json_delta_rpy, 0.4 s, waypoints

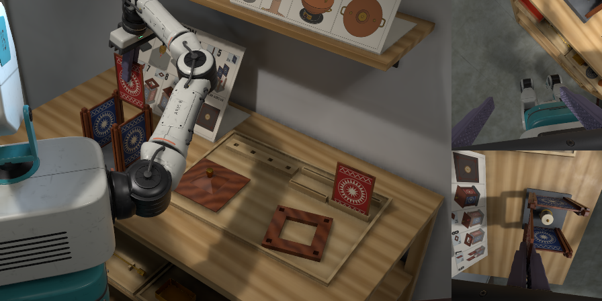R 637 -273 1076, 21 16 -97, -60 80 0, 3. L 284 112 1211, 0 0 -100, 0 -100 0, 128. Base. Camera -885 -145 1991, 76 -21 -61, -25 -97 1

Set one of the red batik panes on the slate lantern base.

{"right": {"position": {"x": 0.0, "y": 0.1, "z": -84.9}, "grip": 0.00}, "base": {"forward": -0.2, "left": 0.0, "turn_left": 0.0}}
